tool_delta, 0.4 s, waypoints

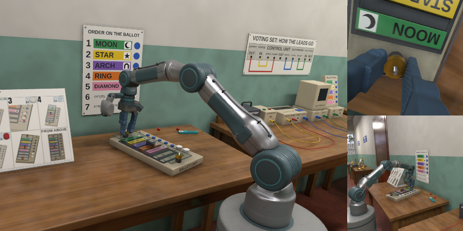R -184 488 1316, -5 100 -7, -69 -8 -72, 25. Base. Camera 551, 3 28 96, 100 -10 0

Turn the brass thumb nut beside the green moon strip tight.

R495499499500496541475
